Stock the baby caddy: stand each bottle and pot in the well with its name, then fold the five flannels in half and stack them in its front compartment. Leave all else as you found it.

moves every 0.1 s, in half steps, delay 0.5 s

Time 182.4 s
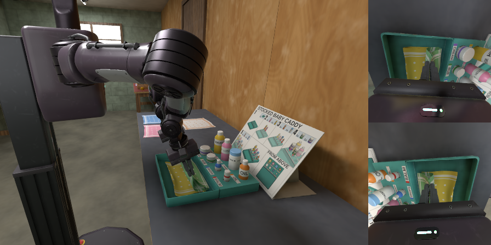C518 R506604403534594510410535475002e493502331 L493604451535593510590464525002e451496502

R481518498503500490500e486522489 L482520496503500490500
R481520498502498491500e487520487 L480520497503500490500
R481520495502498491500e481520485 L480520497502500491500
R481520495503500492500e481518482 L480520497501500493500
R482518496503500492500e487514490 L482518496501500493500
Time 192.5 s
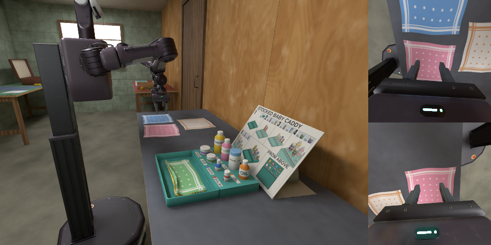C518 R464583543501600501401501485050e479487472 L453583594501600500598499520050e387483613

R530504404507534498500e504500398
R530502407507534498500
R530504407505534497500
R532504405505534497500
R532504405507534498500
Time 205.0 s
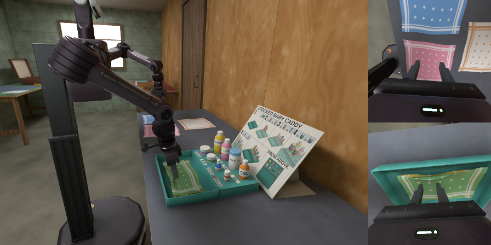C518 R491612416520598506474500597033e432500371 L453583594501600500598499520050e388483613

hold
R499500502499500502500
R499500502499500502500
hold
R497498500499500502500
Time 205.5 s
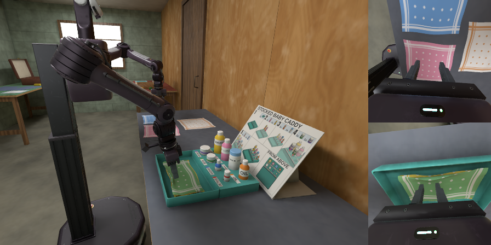C518 R491612415518598505474500596026e433500371 L453583594501600500598499520050e388483613

R496498499500500503497
R497500500500500503500
R497500500499500502500
R497500500499500502500
R497500500499500502497
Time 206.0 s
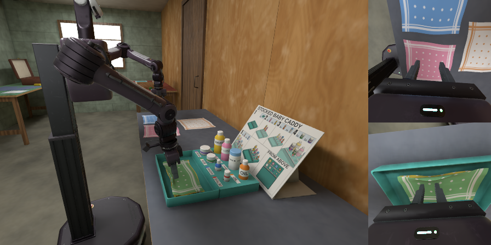C518 R491612415516599504474500597026e434501371 L454583594501600500598499520050e388483613

hold
R497498500499500502500
R496500499
R497500500500500503500
hold
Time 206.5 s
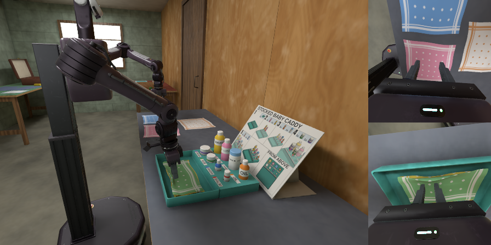C518 R491613415514599504474500597020e435501372 L453583594501600500598499520050e388483613

R497498500499500502497
R497500500499500502500
R497500500
R496500499499500502496
R494500501
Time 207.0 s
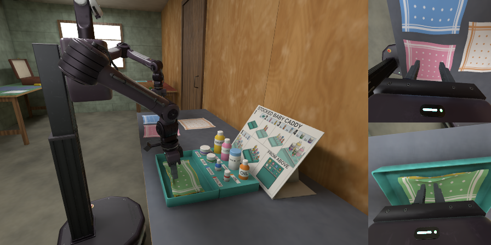C518 R491613415512599504474500596020e436501372 L453583594501600500598499520050e388483613

R494504501
R491508498
R491510498
R491508498500500500500
R491508498
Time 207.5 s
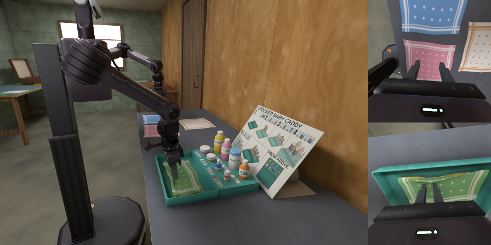C518 R490613415510599503474500597016e437501372 L453583594501600500598499520050e388483613

R491508498
hold
hold
R497500500
hold
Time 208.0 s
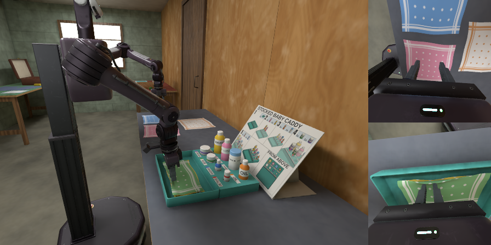C518 R489616415510599503474500596016e438501373 L453583594501600500598499520050e388483613

hold
hold
hold
R494504501
R493508499
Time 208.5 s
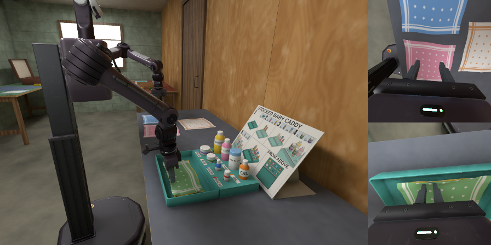C518 R488617414510599503474500596016e438501373 L453583594501600500598499520050e388483613

R494510498
R496512499
hold
R495506496
hold
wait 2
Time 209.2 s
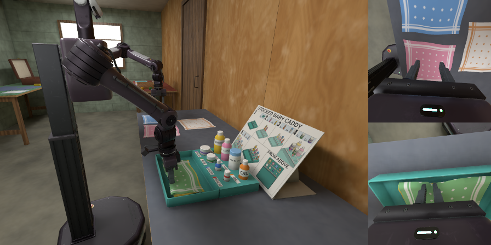C518 R487619415510599503474500596016e438502373 L453583594501600500598499520050e388483613

R499488502
R500478500
R500472500
R499472502
R499470502
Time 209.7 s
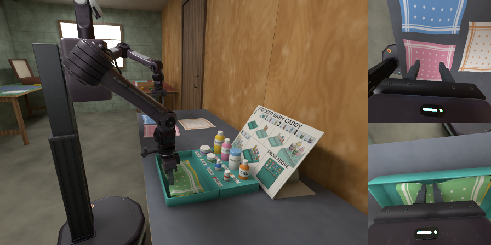C518 R487620414510599503474500596016e438502373 L453583594501600500598499520050e388483613

R499468502
R499468502
R499470502e489504494
R500476500
R497482500
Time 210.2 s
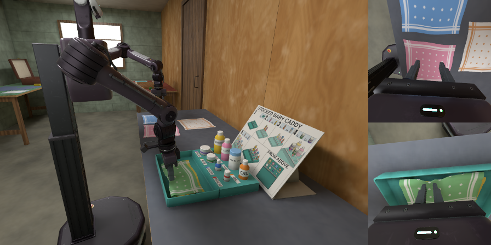C518 R487613414510599503474500596016e435500372 L453583594501600500598499520050e388483613

R497490500
hold
hold
hold
R496494512500496500500
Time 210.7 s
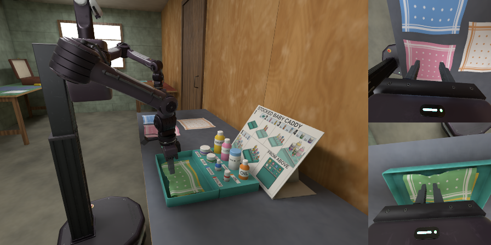C518 R487606414510599503474500597016e431500370 L453583594501600500598499520050e388483613

R494490523499492502503
R493484538498488503500
R493480551499484504506
R492478565499480504500
R489476575498478506504
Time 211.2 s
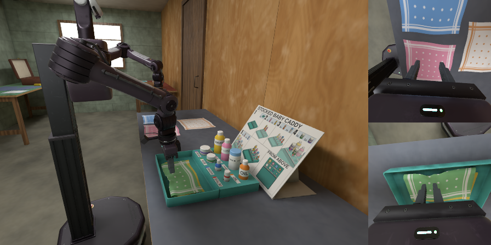C518 R487606415510599503473500596016e431500371 L454583594501600500598499520050e388483613

R486474586495474506500
R485476590495472506504
R486478591498472506500
R484482592498472506500e582508557
R482486593498470503500e582506567
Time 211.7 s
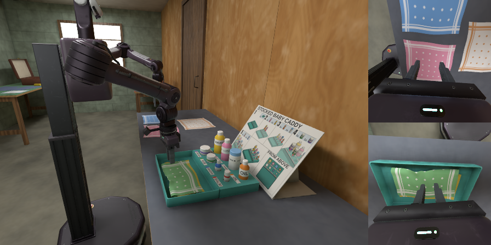C518 R486600430505600503457500590026e441502374 L453583594501600500598499520050e388483613

R482488593500468500504e574504571
R481492592500470500500e568502575
R481496592500470500500e569488587
R480502594502468501500e564476596
R481502592500468500504e554480599
